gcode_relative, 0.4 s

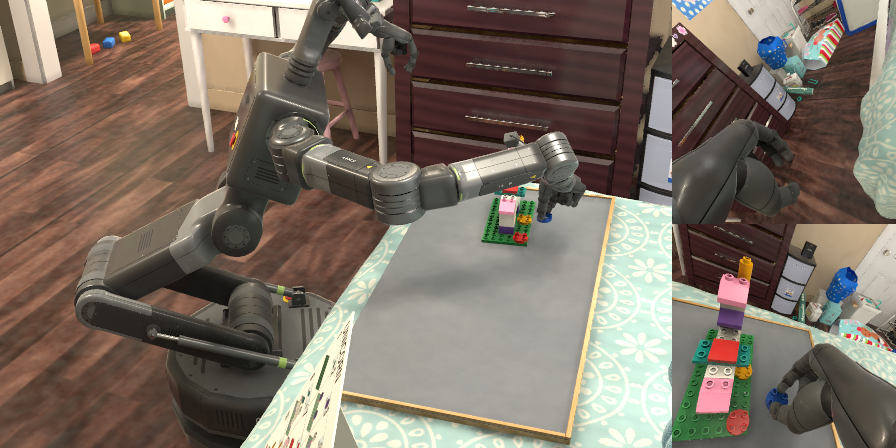R 638 -339 85, -18 19 -97, 71 71 1, 6, tips 15 31 125, 16 59 126, 7 45 63, -10 43 56, -22 42 51. L 415 278 195, 6 1 -100, -96 -26 -6, 28, tips 15 -25 124, 24 -69 125, 6 -69 125, -10 -40 66, -21 -39 59. Base. Camera 135 -1948 1000, 3 87 -49, 100 -7 -5

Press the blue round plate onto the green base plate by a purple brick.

T1 G91 G1 X21.5 Y98.8 Z-7.7 A0.0 B-0.2 C16.6 S0.0
T1 M100 (thumb) 0.0 -1.7 0.4
T1 M100 (index) 0.1 1.9 1.2
T2 G91 G1 X0.1 Y0.9 Z-0.3 A0.0 B0.0 C0.0 S28.0
